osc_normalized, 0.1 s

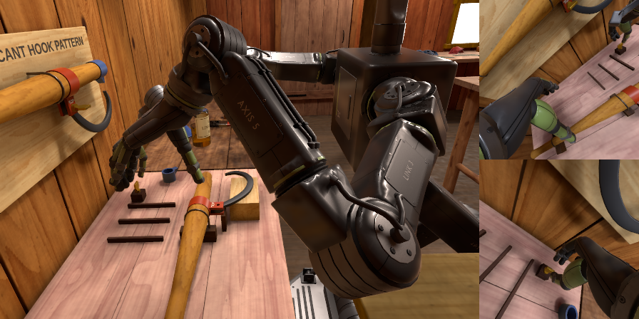R 660 31 840, 0 -1 -100, 100 5 0, 23, tips 15 28 124, 23 66 126, 6 66 126, -10 40 66, -22 39 59. L 461 335 995, 0 0 -100, -100 0 0, 96, tips 15 12 123, 21 -106 124, 4 -106 125, -13 -107 122, -28 -104 102. Base. Camera 294 761 1232, 9 -90 -43, -100 -7 -5

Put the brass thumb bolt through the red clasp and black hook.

[-0.007, 0.002, -0.060, 0.003, 0.006, 0.007, 0.53, 0.000, 0.000, 0.000, 0.000, 0.000, 0.000, 0.000, 0.000, 0.000, 0.000, 0.000, 0.000, 0.000, 0.000, 0.000, 0.000, 0.000, 0.000, 0.000, 0.000, 0.000, -1.00, 0.000, 0.000, 0.000, 0.000, 0.000, 0.000, 0.000, 0.000, 0.000, 0.000, 0.000, 0.000, 0.000, 0.000, 0.000, 0.000, 0.000, 0.000]
